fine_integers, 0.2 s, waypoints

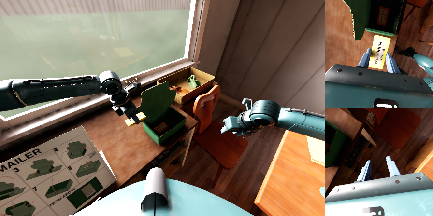R 415 -323 182, 37 -4 -93, -10 -99 0, 43. L 477 108 223, 15 -19 -97, -81 -59 0, 41. Base. Camera 112 -4 614, 74 -3 -67, -4 -100 0
41546,-32293,18182,30602,-1570,5831,4251,47656,10760,22312,26921,-13624,3331,4111,0,0,0

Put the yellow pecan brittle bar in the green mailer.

41587,-32293,18178,30609,-1567,5833,4251,50500,5128,18810,26999,-13431,3391,3640,-5,-19,2
